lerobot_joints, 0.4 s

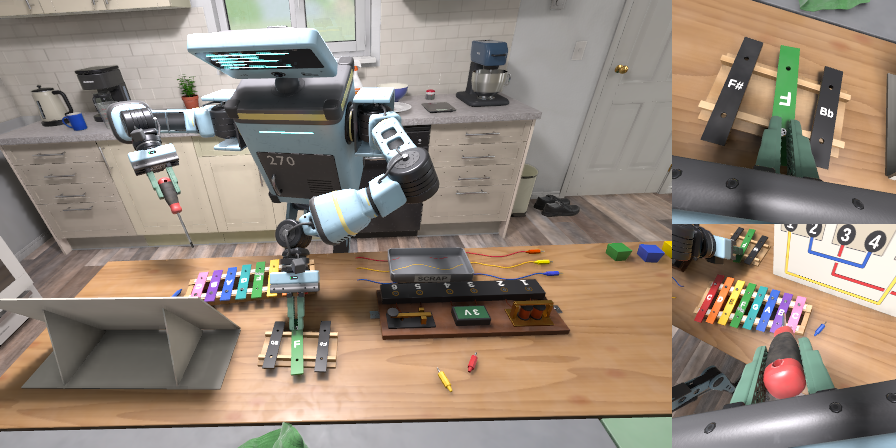R joints 115 84 -76 137 -82 60 4, 409 -251 261, 41 50 -76, 77 -64 -1, 32. L joints 112 27 -114 103 39 -73 -72, 585 150 38, 62 16 -76, 26 -97 1, 8. Torso joints 422. Base. Camera 1067 397 637, -81 -23 -53, -24 97 -5
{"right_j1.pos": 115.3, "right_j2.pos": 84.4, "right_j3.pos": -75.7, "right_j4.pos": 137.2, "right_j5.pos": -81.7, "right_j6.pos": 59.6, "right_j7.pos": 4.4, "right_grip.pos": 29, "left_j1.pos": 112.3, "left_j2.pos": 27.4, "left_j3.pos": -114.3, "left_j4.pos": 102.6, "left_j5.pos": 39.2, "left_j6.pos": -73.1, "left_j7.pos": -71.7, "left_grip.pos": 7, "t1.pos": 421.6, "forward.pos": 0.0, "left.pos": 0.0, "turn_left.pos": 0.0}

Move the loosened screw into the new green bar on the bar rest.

{"right_j1.pos": 115.3, "right_j2.pos": 84.4, "right_j3.pos": -75.6, "right_j4.pos": 137.2, "right_j5.pos": -81.7, "right_j6.pos": 59.5, "right_j7.pos": 4.4, "right_grip.pos": 0, "left_j1.pos": 112.4, "left_j2.pos": 27.3, "left_j3.pos": -114.3, "left_j4.pos": 102.5, "left_j5.pos": 39.5, "left_j6.pos": -73.1, "left_j7.pos": -72.0, "left_grip.pos": 18, "t1.pos": 421.6, "forward.pos": 0.0, "left.pos": 0.0, "turn_left.pos": 0.0}
